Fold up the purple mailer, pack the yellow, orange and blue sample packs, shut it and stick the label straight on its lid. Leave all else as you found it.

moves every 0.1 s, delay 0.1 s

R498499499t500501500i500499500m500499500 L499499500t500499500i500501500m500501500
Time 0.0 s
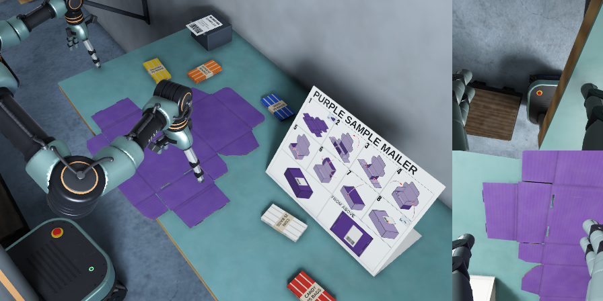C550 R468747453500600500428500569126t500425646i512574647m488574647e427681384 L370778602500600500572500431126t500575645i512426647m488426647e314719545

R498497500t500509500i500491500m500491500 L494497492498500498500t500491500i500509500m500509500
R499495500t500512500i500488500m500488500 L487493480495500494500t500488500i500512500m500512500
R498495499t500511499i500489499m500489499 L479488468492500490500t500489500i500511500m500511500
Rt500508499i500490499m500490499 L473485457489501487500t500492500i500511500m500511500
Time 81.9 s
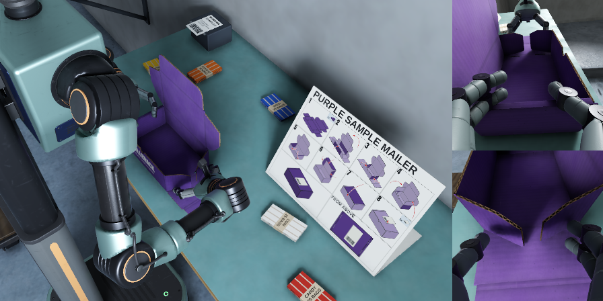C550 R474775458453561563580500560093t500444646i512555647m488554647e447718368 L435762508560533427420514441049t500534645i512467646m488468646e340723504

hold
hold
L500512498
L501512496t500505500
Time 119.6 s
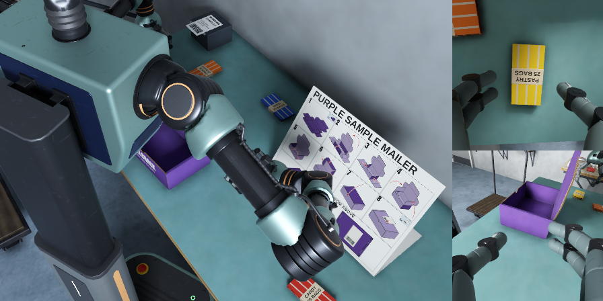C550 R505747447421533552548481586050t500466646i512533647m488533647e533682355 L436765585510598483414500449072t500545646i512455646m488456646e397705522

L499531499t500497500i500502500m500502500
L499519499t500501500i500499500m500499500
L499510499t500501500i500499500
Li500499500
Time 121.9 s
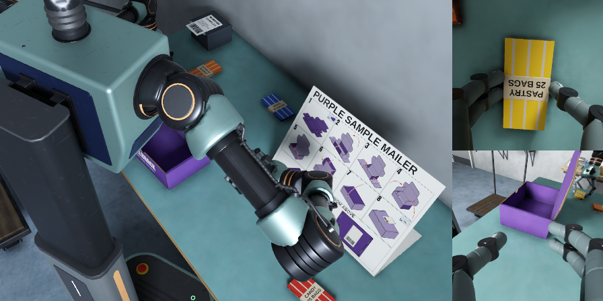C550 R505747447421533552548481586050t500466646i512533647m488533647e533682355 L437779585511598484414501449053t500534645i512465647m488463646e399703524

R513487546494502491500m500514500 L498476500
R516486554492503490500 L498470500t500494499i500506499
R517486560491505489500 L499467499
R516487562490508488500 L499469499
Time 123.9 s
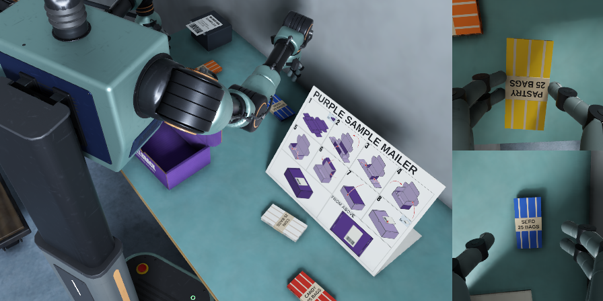C550 R540753538490598516583500556081t500450646i512548647m488548647e508705459 L436762585510598483414500449049t500533645i512467646m488466646e397705522

R500500498
R501500496 L500498499
hold
hold
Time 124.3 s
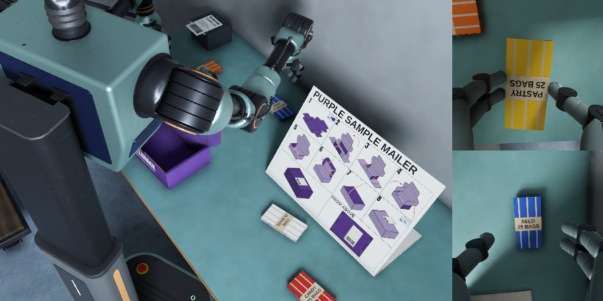C550 R541753538490598516583500556081t500450646i512548647m488548647e508705459 L436762585510598483414500449049t500533645i512467646m488466646e397705522

hold
hold
R500514499t500505500i500495500m500495500
R500529499i500497500m500497500
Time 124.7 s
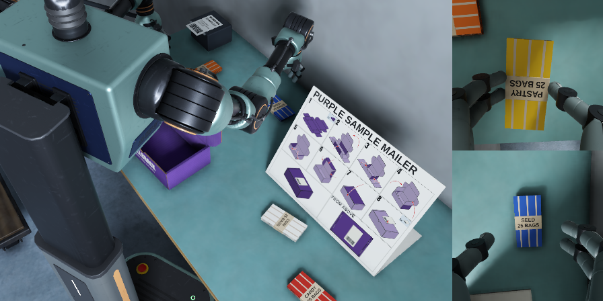C550 R541753538490598516583500556081t500450646i512548647m488548647e508705459 L436762585510598483414500449049t500533645i512467646m488466646e397705522

R500539499i500497500m500497500
R501540500t500501500
R500537499t500504500i500496500m500496500
R500530498t500498500i500499500m500499500
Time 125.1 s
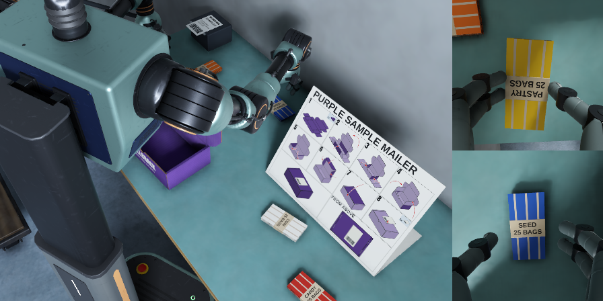C550 R541769538489598516583500556074t500455646i512545647m488545647e509705459 L436762585510598483414500449049t500533645i512467646m488466646e397705522

R500518499t500503500i500496500m500496500
R499509499t500499500i500501500m500501500
Ri500501500m500501500
R498501498i500501500
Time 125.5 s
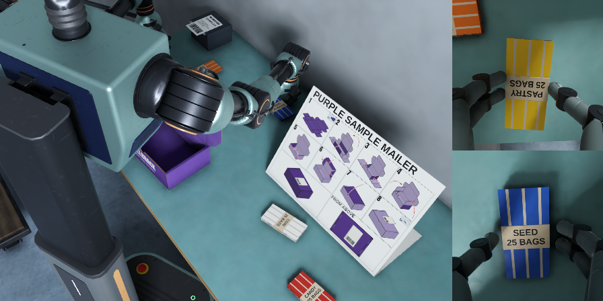C550 R541779538490598516583500556069t500456646i512542647m488542646e510703460 L436762585510598483414500449049t500533645i512467646m488466646e397705522

hold
Rt500504500i500496500m500496501
Ri500495500m500495501
Rt500505499i500495500m500495500
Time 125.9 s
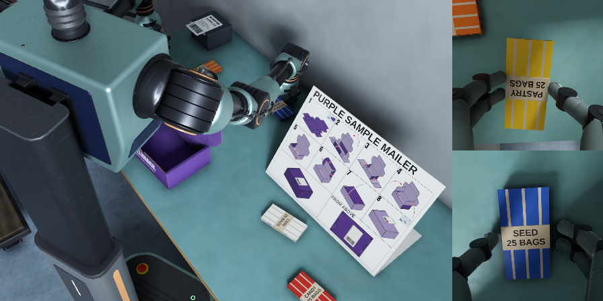C550 R541779538490598516583499555070t500456646i512543647m488542646e510703460 L436762585510598483414500449049t500533645i512467646m488466646e397705522

Rt500505500i500495500m500495500
Rt500505500i500495500m500495500
Rt500505500i500495500m500495500
Rt500505500i500495500m500499500
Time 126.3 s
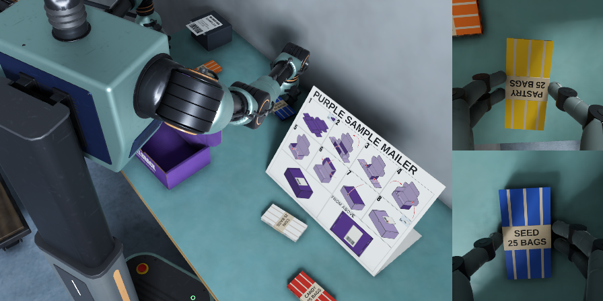C550 R542779538491598516583499555059t500462646i512537647m488540646e510703460 L436762585510598483414500449049t500533645i512467646m488466646e397705522

Rt500502500i500498500m500498500
Rt500505499i500496499m500495500
hold
Rt500505499i500495499m500493500
Ri500494499
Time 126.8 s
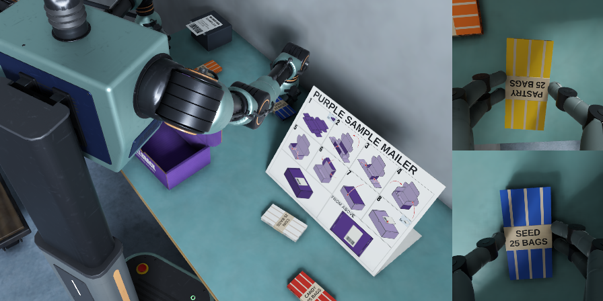C550 R542779538491598516583499556055t500465645i512536646m488539646e510703460 L436762585510598483414500449049t500533645i512467646m488466646e397705522

hold
Rt500505499i500493499
hold
R498499497 L498498497500499500500
R498494497 L492495491501492499500
R498485497 L484492483502485498500
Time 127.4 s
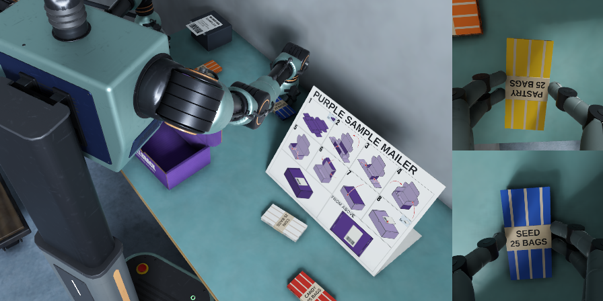C550 R541779538490598516583499556052t500466645i512535646m488536646e510703460 L436762585510598484415500447049t500533645i512467646m488466646e396706522

R498470497 L476489476502478498500
R497459495 L473487472502474498500
R494461488502501500500 L474487472502475497500
R491472479504502500500t500506500i500494500 L478489477502478497500
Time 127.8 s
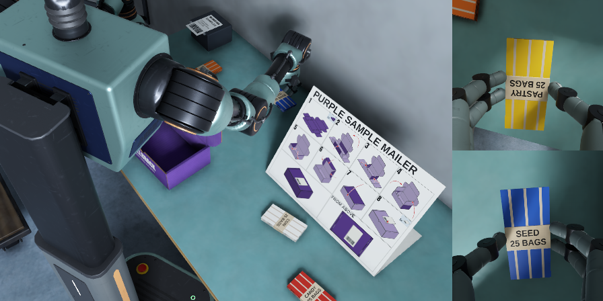C550 R540765537490598517583499555051t500466645i512534646m488535646e508706458 L426757574518598492438505422049t500533645i512467646m488466646e382716511

R490478474504502499500 L481490479501480498500
R487480469505502499500 L479489477501478498500
R484480462507502499500 L475488474502475498500
R481479456508503499500 L473487471503473497500
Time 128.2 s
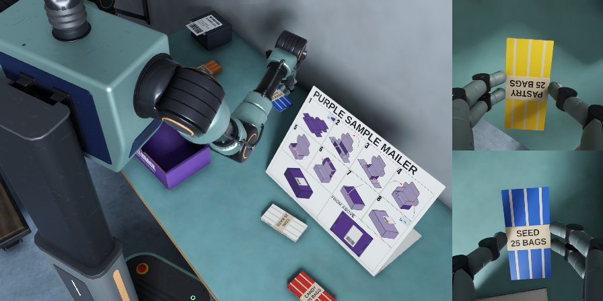C550 R535756525492597525585494552050t500467646i512534647m488535646e502717446 L416753565522598502467509406049t500533645i512467646m488466646e363719502

R480478453508503499500 L471486468503471497500
R479477452508503498500 L472486469502471497500
R480478452508504498500 L478488475501476497500
R482480456508503499500 L486492483501483498500
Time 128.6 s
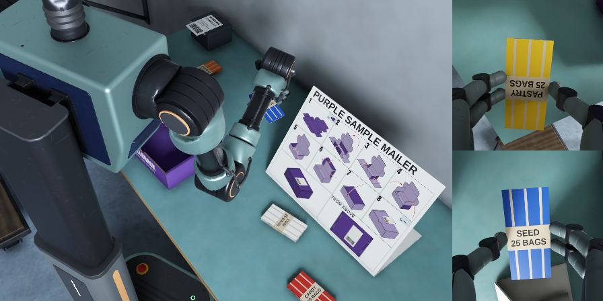C550 R526746505496593537587485547050t500468646i512534647m488535646e494726424 L404747552522596516509514401049t500533645i512467646m488466646e336711493

R486484465507502500500 L494497493
R491489477505502500500 L499499498
R496494489 L501499500
hold
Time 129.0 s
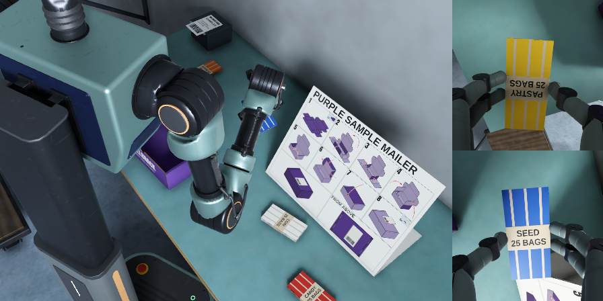C550 R521740492499589545589480542050t500468646i512533647m488535646e493728404 L402746549521596519519515403049t500533645i512467646m488466646e325702493

hold
hold
B498499498
R500499498 B491497493
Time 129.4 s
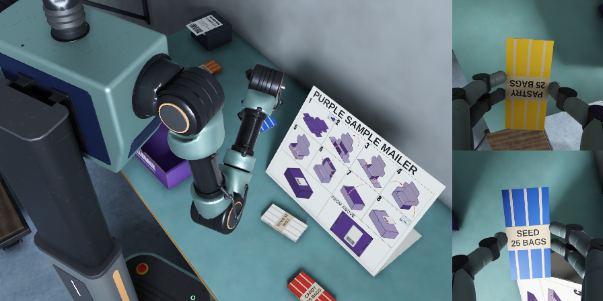C550 R521740492499589545589480542050t500468646i512533647m488535646e493728403 L402746550522596518519514403049t500533645i512467646m488466646e326703493

B480494485
B470491477
B460489470
B451487463
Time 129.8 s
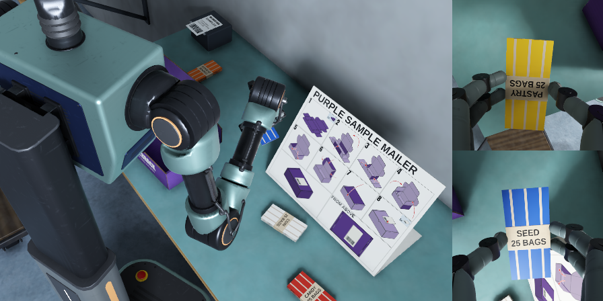C550 R522740477501589545591480537050t500468646i512533647m488535646e490728392 L406746541522596517513514402049t500533645i512467646m488466646e326702489

B444485458
R499499498 B441483455
B437483452
B438484453
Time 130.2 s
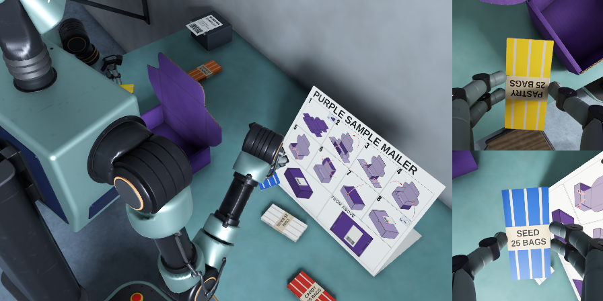C550 R521740438507589545595480525050t500468646i512533647m488535646e479728360 L414746517525596514501515401049t500533645i512467646m488466646e328702477

B437484452
B441484454
B447485459
B453487464
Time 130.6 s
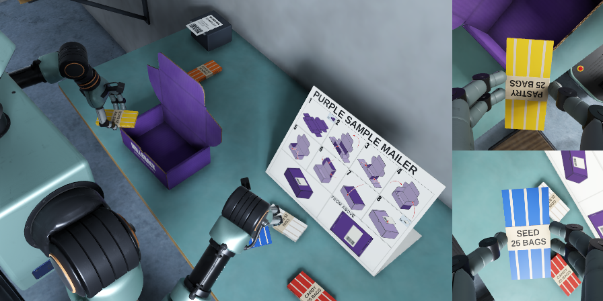C550 R514740398513589543597480511050t500468646i512533647m488535646e461728326 L420746490526596511487515402049t500533645i512467646m488466646e330703463

B461489470
B471492477
B482495486
B492498494
